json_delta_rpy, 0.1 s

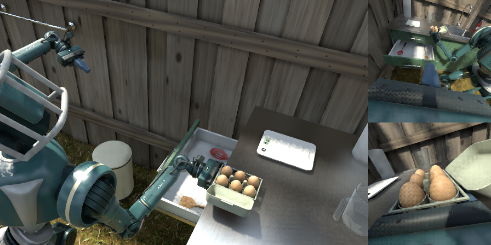R 409 -548 303, 0 -100 0, -100 0 -1, 98. L 551 189 490, -13 -92 -37, -99 14 0, 0. Camera -350 -649 1169, 72 30 -63, 42 -91 5

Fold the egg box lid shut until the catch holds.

{"right": {"position": {"x": -0.5, "y": 1.1, "z": 5.5}, "grip": 0.76}}
